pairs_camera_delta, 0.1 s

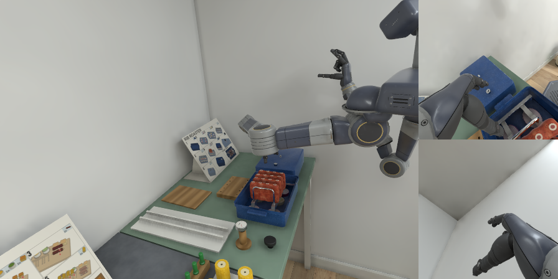R 553 -356 1160, -70 -52 48, 32 -84 -45, 96, tips 15 -12 123, 23 106 124, 6 106 125, -9 40 66, -21 39 59. L 310 85 1237, 26 94 21, -63 33 -70, 96, tips 15 12 123, 21 -101 126, 4 -106 125, -12 -107 121, -28 -104 102. Base. Camera 694, -13 -94 -33

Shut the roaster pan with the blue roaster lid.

R: position x=-43 y=+49 z=+68 rotation rx=-12.5 ry=+1.0 rz=-11.6 thumb thumb_x=+0 thumb_y=+0 thumb_z=+0 index index_x=-1 index_y=+0 index_z=+0 middle middle_x=+0 middle_y=+0 middle_z=+0 ring ring_x=+0 ring_y=-1 ring_z=+1 little little_x=+0 little_y=+0 little_z=+1 | L: position x=+0 y=+0 z=+0 thumb thumb_x=+0 thumb_y=-1 thumb_z=+0 index index_x=+0 index_y=-4 index_z=-2 middle middle_x=+0 middle_y=+0 middle_z=+0 ring ring_x=+0 ring_y=+0 ring_z=+0 little little_x=+0 little_y=+0 little_z=+0 | base forward=+0 left=+0 turn_left=+0.0
